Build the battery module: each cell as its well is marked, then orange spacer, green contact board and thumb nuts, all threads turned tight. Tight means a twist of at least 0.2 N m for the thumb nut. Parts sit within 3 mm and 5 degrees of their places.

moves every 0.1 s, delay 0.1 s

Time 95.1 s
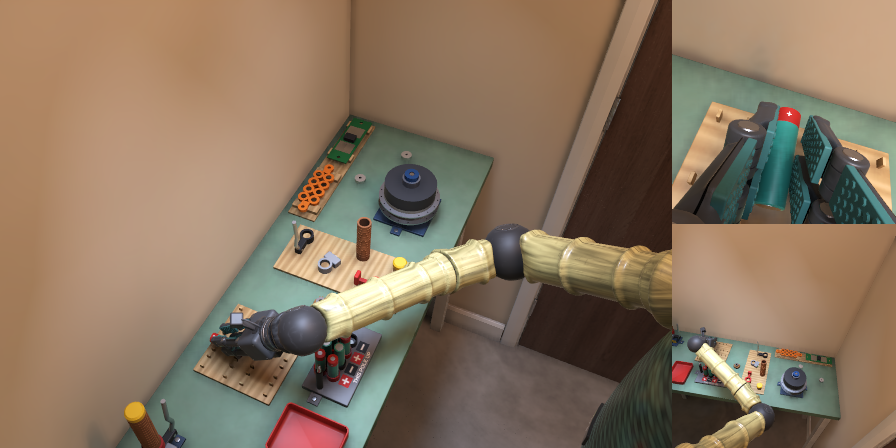C550 R447785415432566532541498591020e591766454

R511481500511489499500e508486516
R515487501515486498500e514485520
R518492502518484498500e517483522
R519493502519482498500
R519494501519482498500
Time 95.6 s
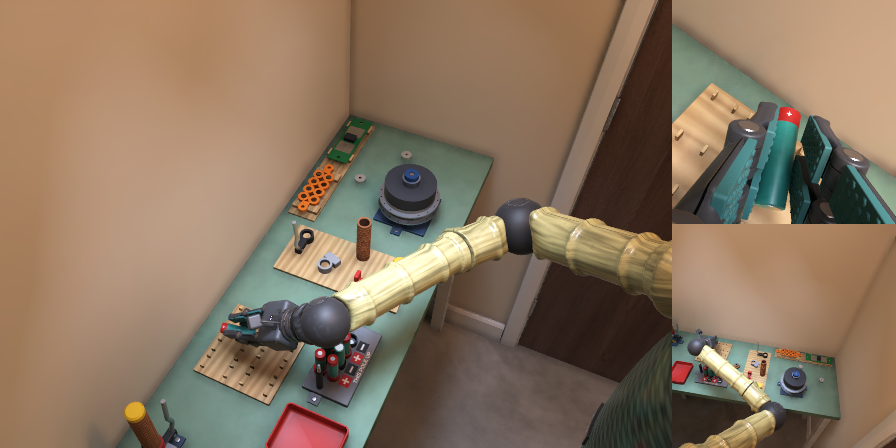C550 R456777416425559531515469594020e598755466

R519494501518482498500
R519495501518482498500
R519494502519482498500e521478520
R519494502519482498500e521478519
R519495501518482498500e520476518
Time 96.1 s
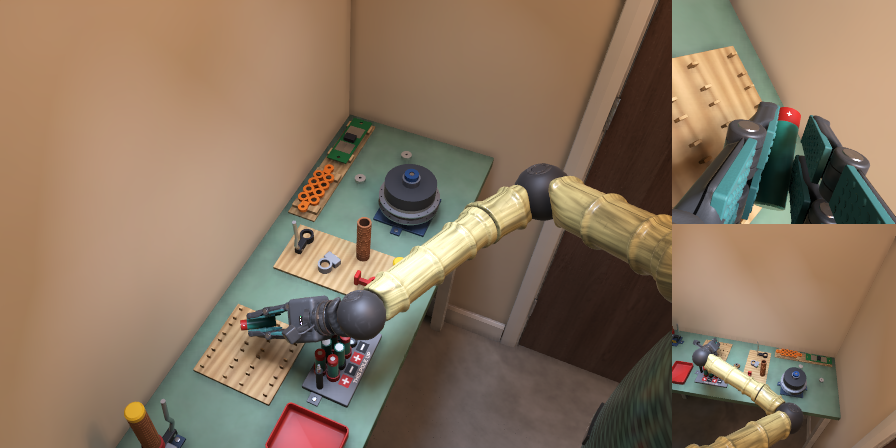C550 R466774417418551525486440578020e607745476

R519494501518482498500e520474518
R519494501519482497500e520473517
R519495501519482497500
R519495501518482498500
R519495501518483498500
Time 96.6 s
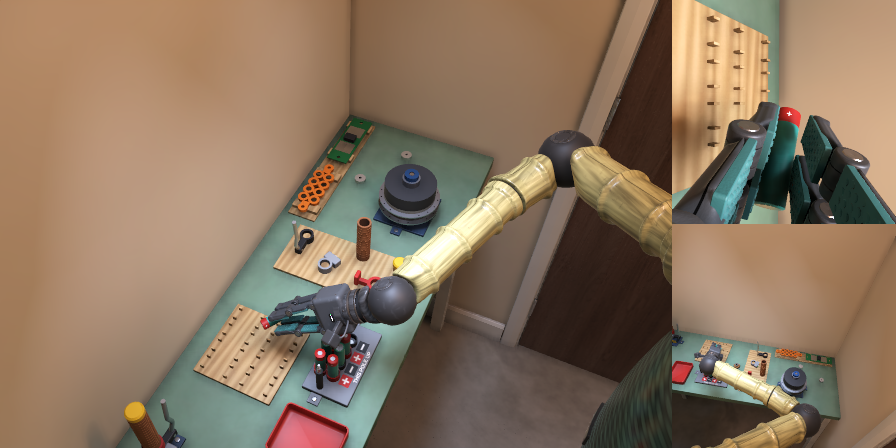C550 R477771418413547513462418543020e618731486

R520494501519483498500
R519494501519482498500
R519494501518482498500
R519495502519482497500
R519495501519482497500e516469508
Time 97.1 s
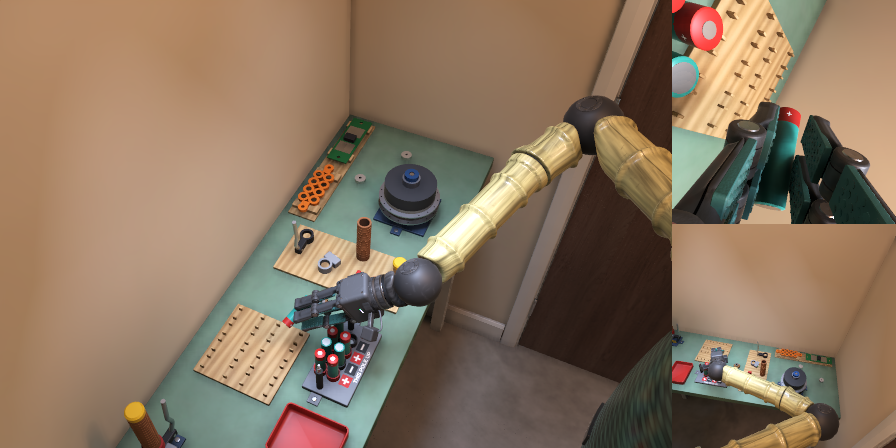C550 R488769419412547501453412496020e628715492

R519494501518482498500
R520494501518482498500
R520495501519482497500
R519495501519483497500
R518495501519483498500
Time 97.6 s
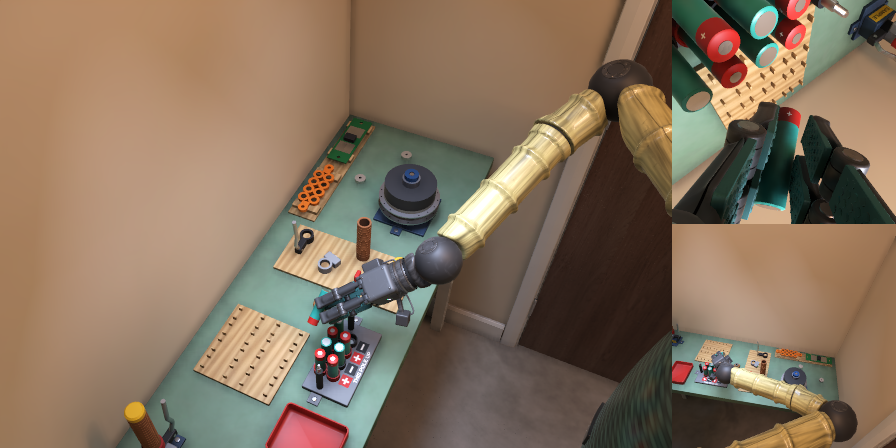C550 R499766420416552489459424450020e636696496

R519495501519482498500
R519495502519482497500
R518495502519482497500
R517497501519483497500
R514501500519483497500e489458493
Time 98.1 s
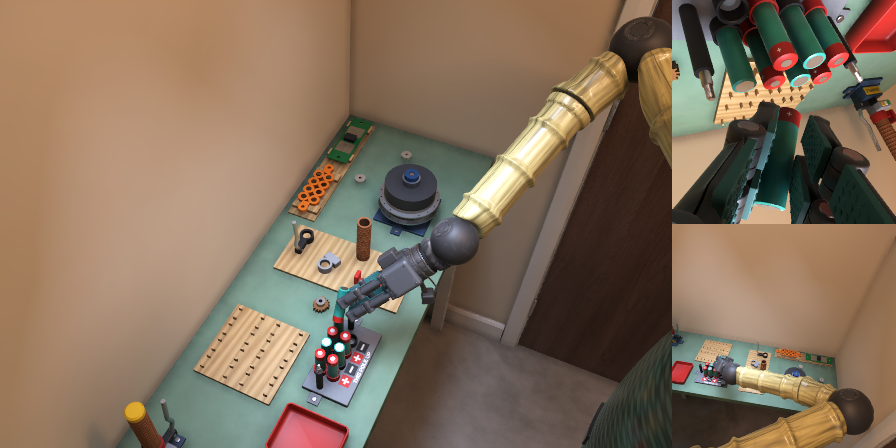C550 R510763421422560481481449416020e639674496

R510506500519482497500
R505513500520482498500
R501518500520483498500
R500521500518484497500
R500523500516485498500
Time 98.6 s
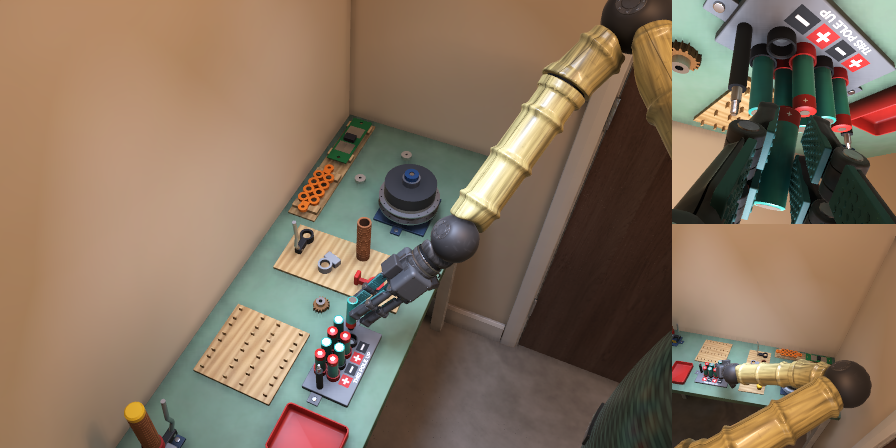C550 R514770421431570481511484402020e629655491

R500524499512489498500
R500522499508493499500
R500518500505496500500
R500512500
R501505500
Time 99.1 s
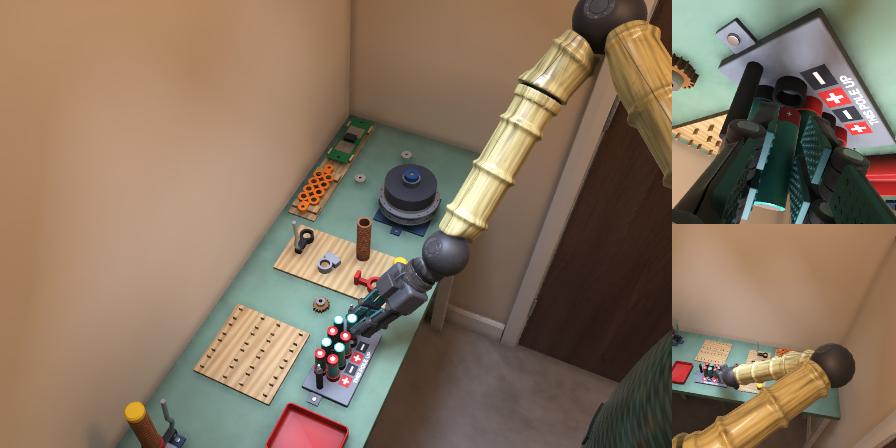C550 R514781422435574482527501404020e615653488

hold
R500500499
hold
hold
R499500501
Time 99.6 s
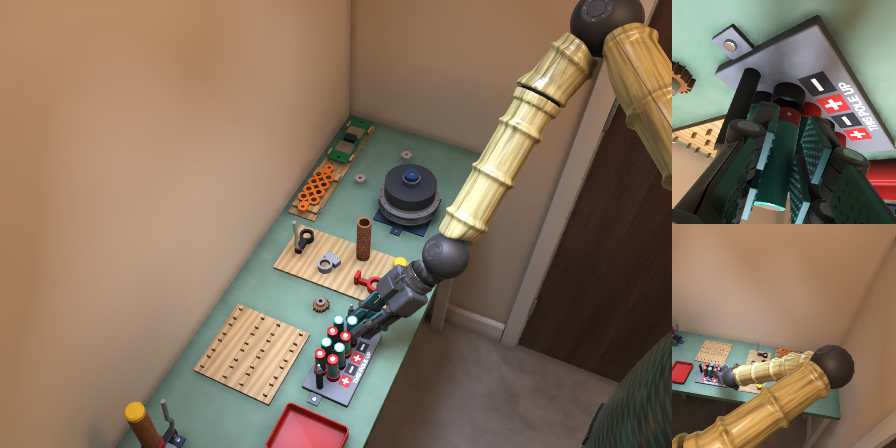C550 R514782421435574482527501404020e615655489

R499502501
R499504501e501504502
R499504501e500505501
R500505500e499505501
R500505499e500505502
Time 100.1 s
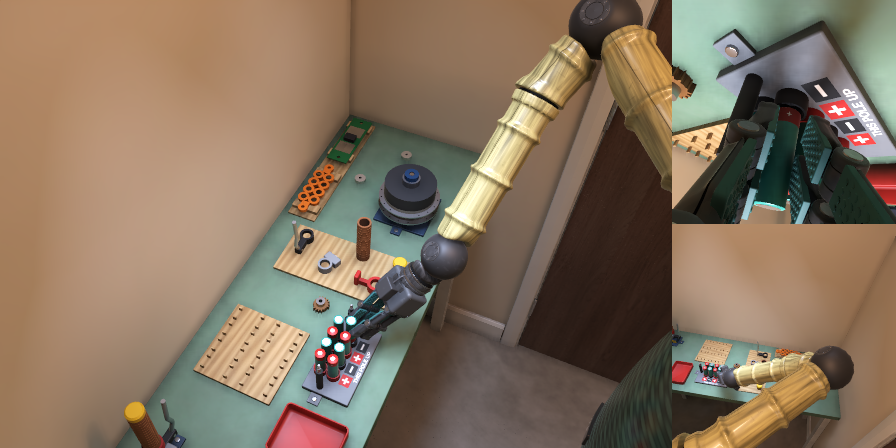C550 R514784422435574482527501404020e615656489

R500505499500500499500e499506501
R500505500e501505502
R500504500e500505501
R500504500e500505501
R500504499e499502501
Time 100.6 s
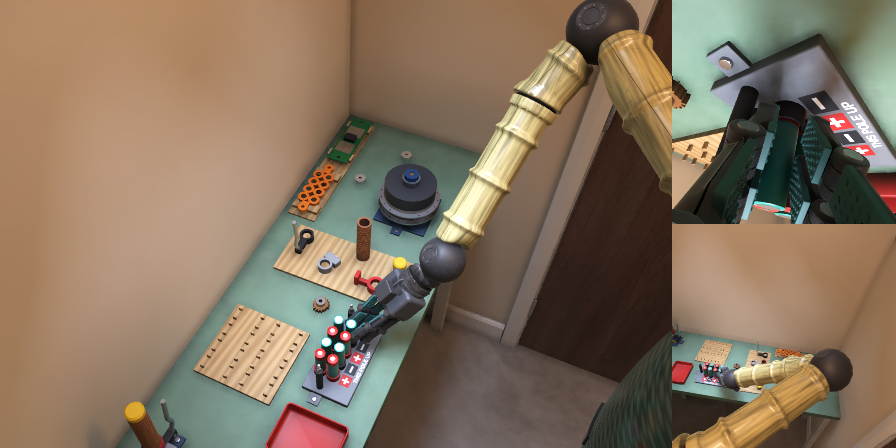C550 R514787422436575482527500404020e615659490

Re499502500
hold
hold
hold
R500501499500500500510
R500499499500500500505
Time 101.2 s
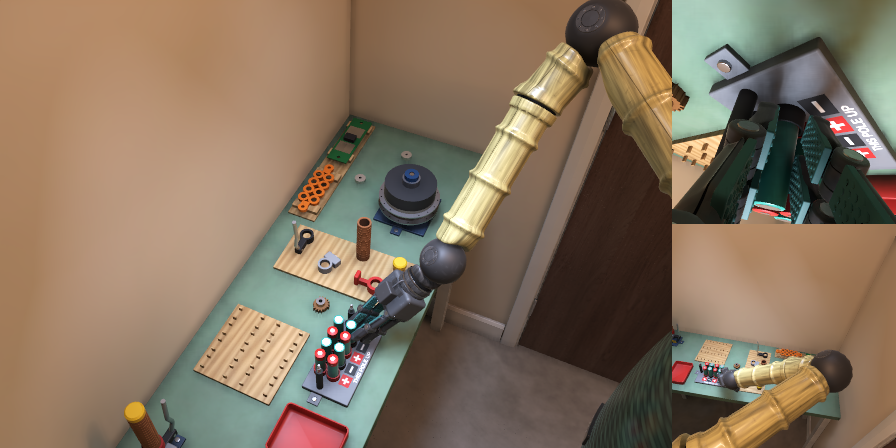C550 R514788422435574482527500404020e615661490

R500495499
R500489502
R503480501500499499500
R504471502501498499500
R504464502502497497500
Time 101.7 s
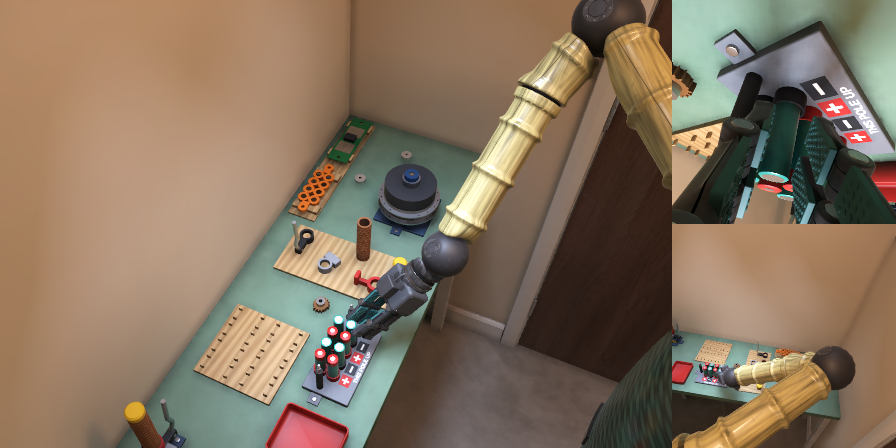C550 R515779423436575482528500404025e616651488

R504461504503496496539
R504464513505494494500
R506470523505492492500
R508479534506491491500
R510487544506491491500
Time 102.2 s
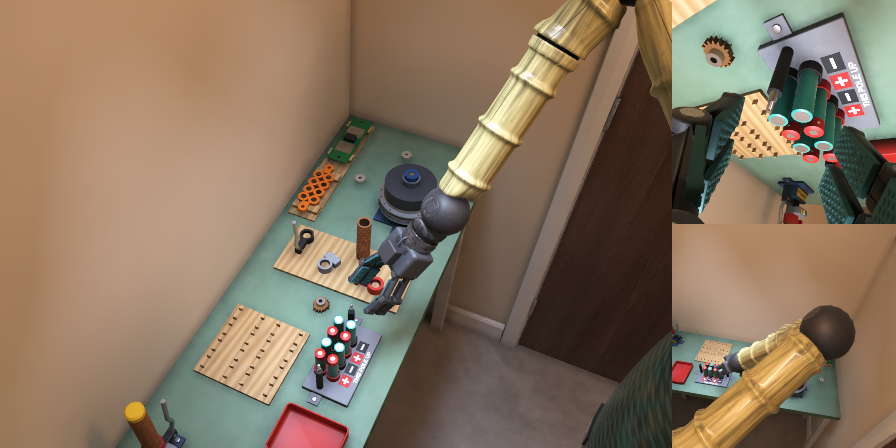C550 R518762433447583481540504409064e613616470

R511491549506490491500
R512493551506490491500
R512493551507491491500
R511493551507491491500e479482475
R511494551507491491500e478487479
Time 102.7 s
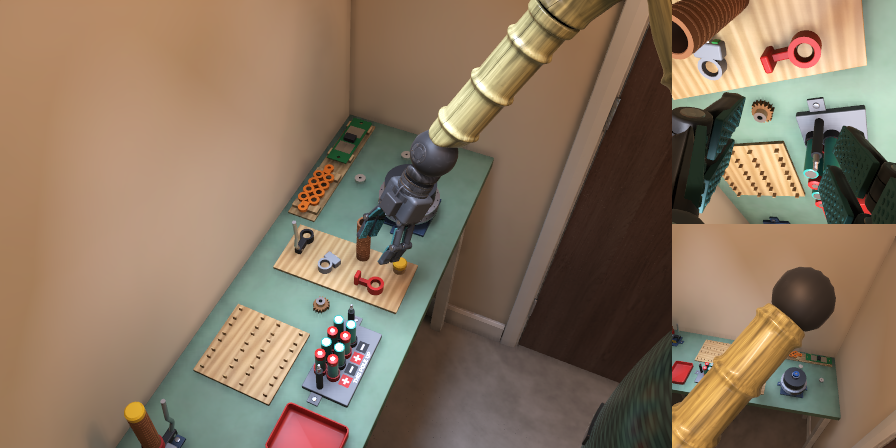C550 R524758460464592483557507418064e606602456

R512494551507491491500e480493483
R512494552506491491500e481497487
R512494552506491491500
R512494552507490491500
R512494551507490491500
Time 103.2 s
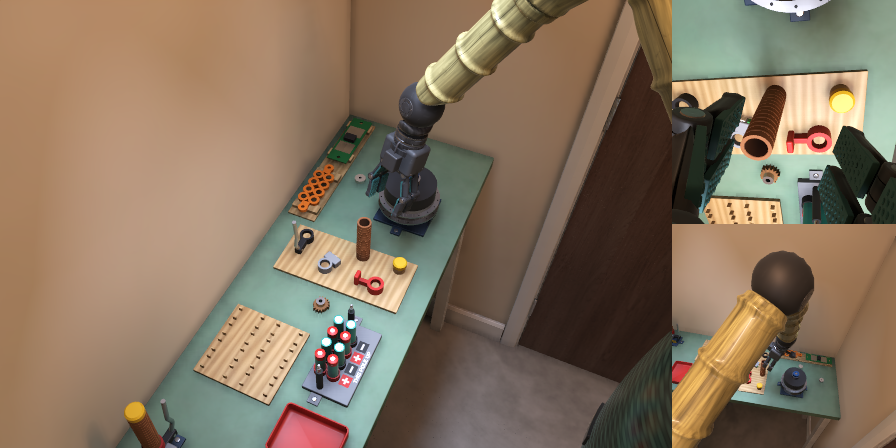C550 R531754489482598489572505430064e598601451

R512493551507491491500
R512494550507491491500
R510495544506492492500e485510500
R508496537505494494500e487509501
R506496526504495496500e491506501
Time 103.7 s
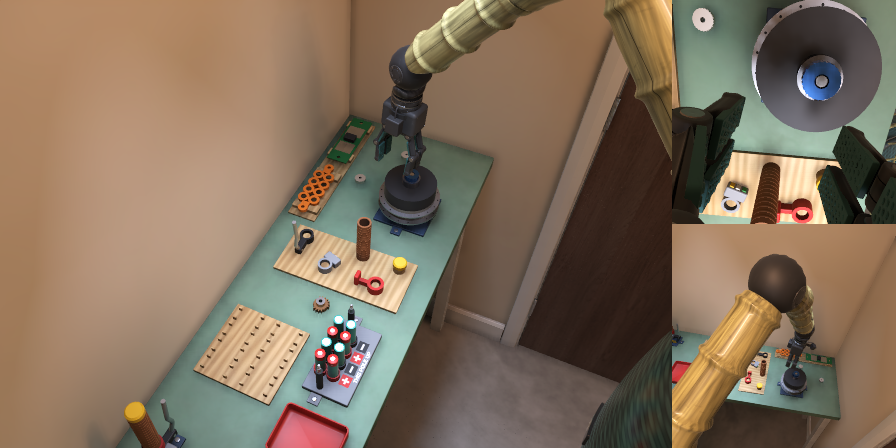C550 R536751512496600497581501442064e592605451

R504498516503497497500
R502499507
hold
hold
hold
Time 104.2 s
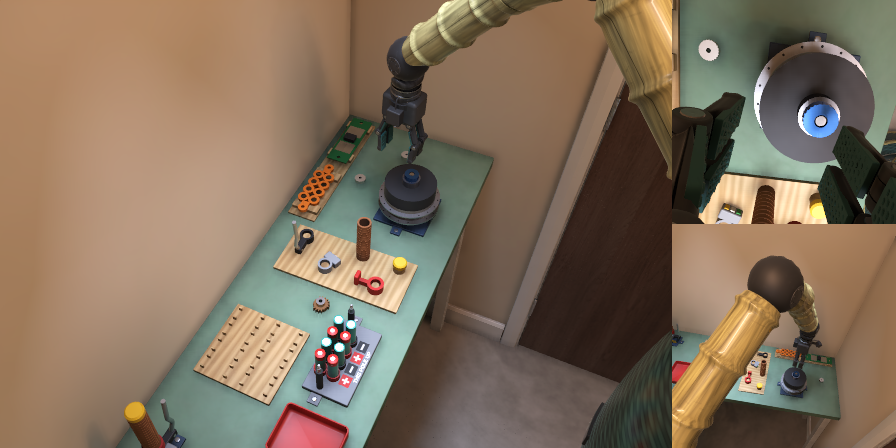C550 R537750518500600500583500445064e590607452

B501500501
B509500511
B521501528
R495502500500499499500 B531501541
R493503500 B533501542
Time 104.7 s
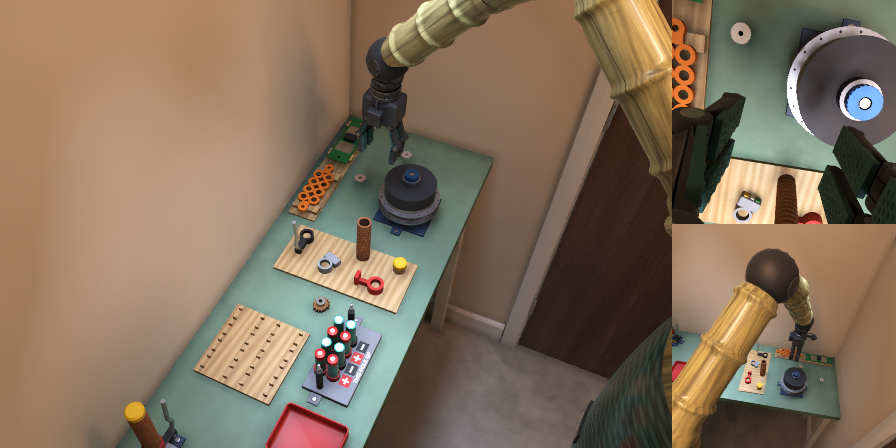C550 R521750516499600500586501450064e580606453

B526501534
B513500518
R508495498
hold
hold
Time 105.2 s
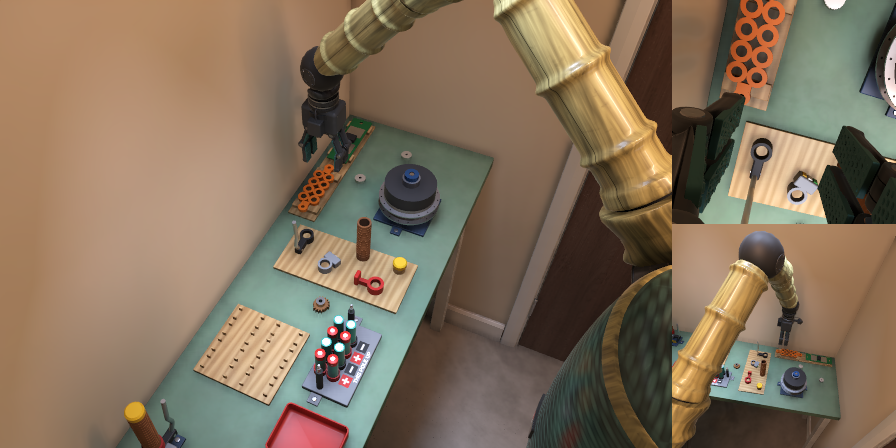C550 R498750511500600500590500457064e558606453

hold
hold
hold
hold
hold
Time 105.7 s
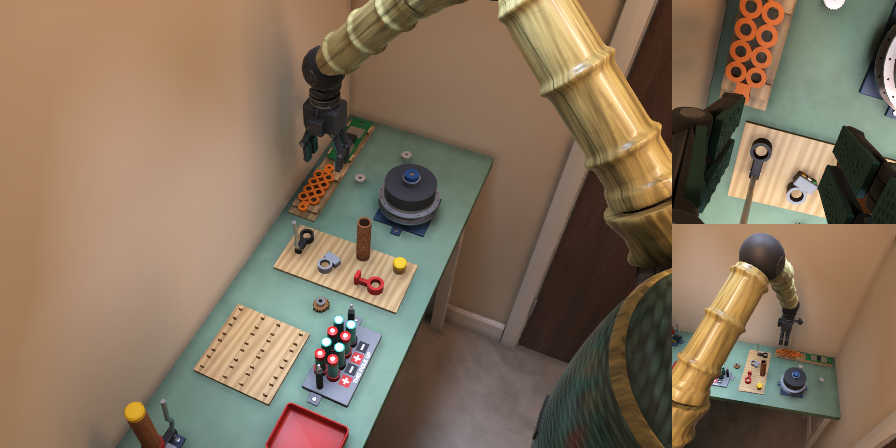C550 R497750512500600500590500457064e557607453

hold
R498505503
R499509506
R499516509500500501500
R496523512
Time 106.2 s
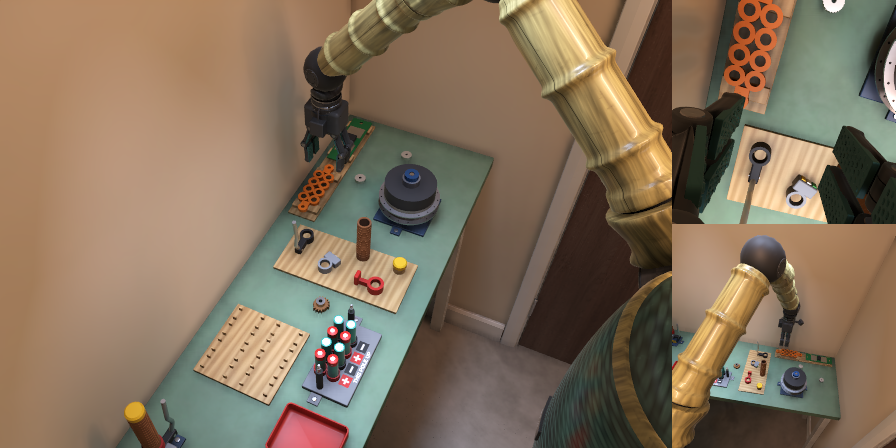C550 R497754514500600500590500457064e557610456

R494532517501500501500
R494538521501500502500
R495539520501500502500
R496537518501500502500
R497533514
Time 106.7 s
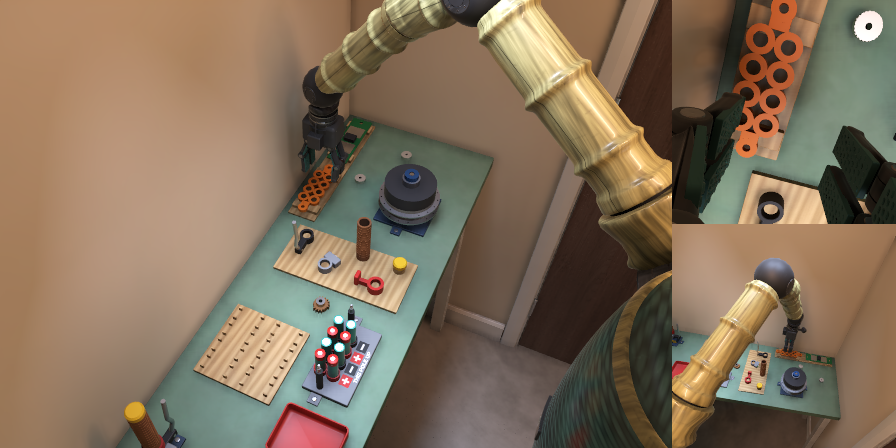C550 R494772524498600501590502457064e553624464

R498526510501500501500e493523508
R499517505
R499510501
R499504500
hold
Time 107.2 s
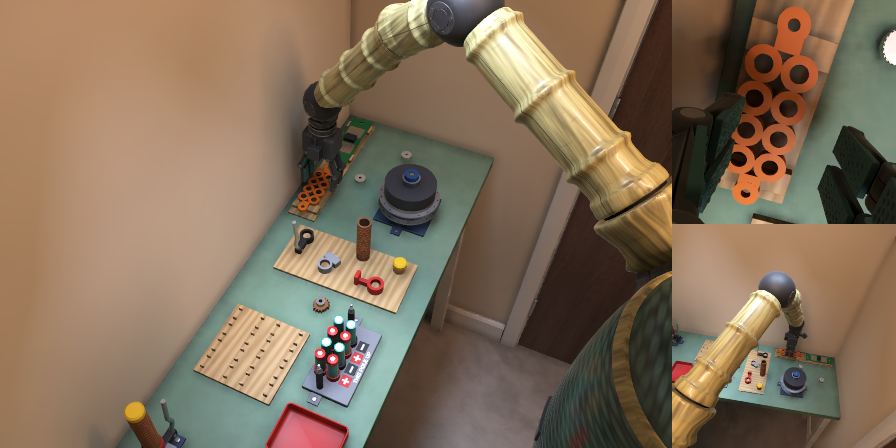C550 R493783528497600502590504457064e550636469

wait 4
R500498499
hold
R500499499
hold
hold
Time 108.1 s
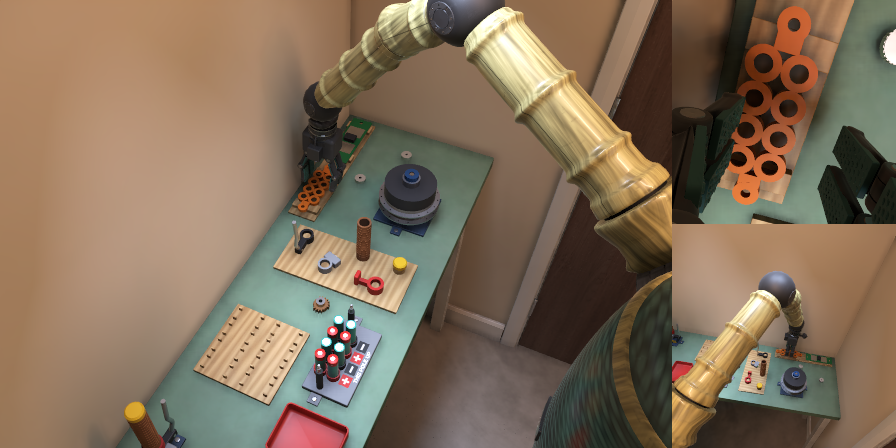C550 R493783527497600502590504457064e550635469

R499501500
R497502501
R495504503
R493507504
R494510504500500501500
R495512503
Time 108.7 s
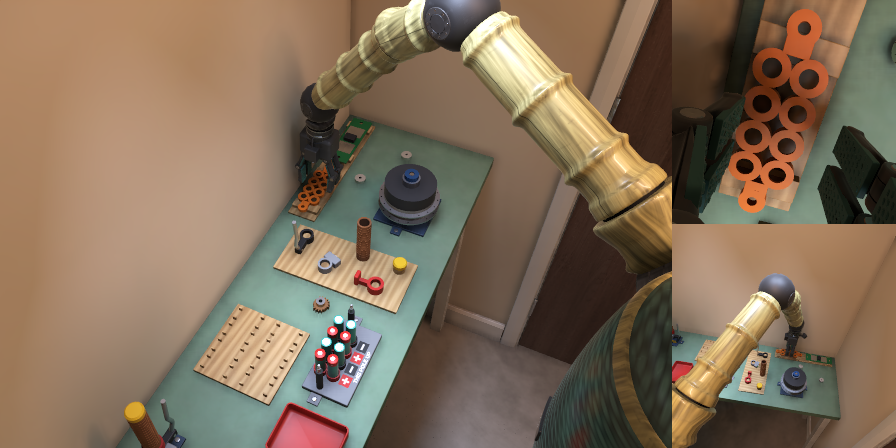C550 R490786529497600502590504457064e549640470

R498513500
R499512499
R500509499
R501507499
R500505500
